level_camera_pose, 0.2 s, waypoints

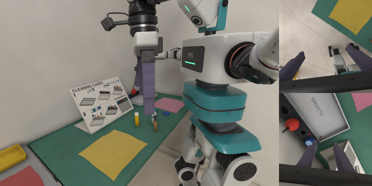R -43 310 1167, -26 96 -6, 27 1 -96, 48. L 11 135 351, 0 100 0, -8 0 100, 128. Base. Camera 480, -1 32 95, 100 5 0
R489577542474596494527501404048 L503534338500600500492500600128 B500500500

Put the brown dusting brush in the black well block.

R493578528475597493528500404048 B499500500
